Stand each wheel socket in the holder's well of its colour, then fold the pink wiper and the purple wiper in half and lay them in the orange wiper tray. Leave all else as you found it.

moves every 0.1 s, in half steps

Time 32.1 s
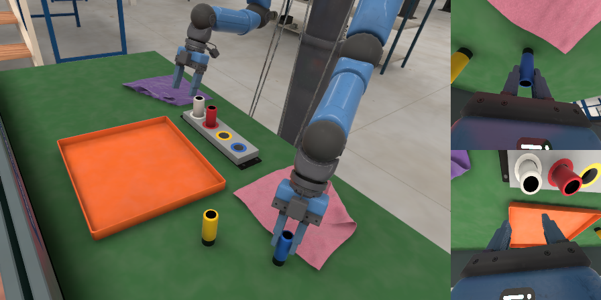C536 R474606473480594472580500441064e534558554 L542624344485594469590500456028e586549431

L500492500
L500480500
L499458507500502500500
L495434522500506500500
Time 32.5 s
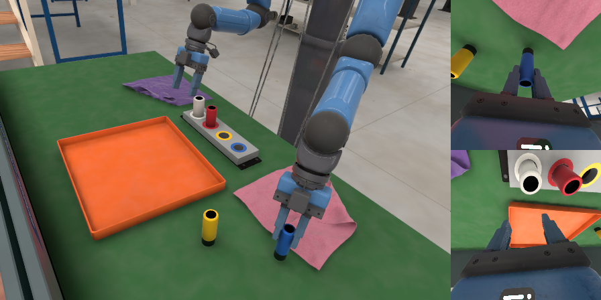C536 R474606473480594472580500441064e534558554 L542617345484594470589500454028e586550433

L489432549499510498500
L481452579499516498500
L476472597499522498500
L475484604499524498500
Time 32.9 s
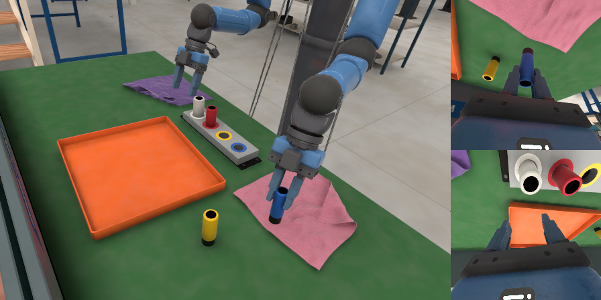C536 R474606473480594472580500441064e534558554 L538608362482594471582498443028e590555445

L475488604500524500500
L475490604500524500500
L475490604500524500500
L474490607500524500500
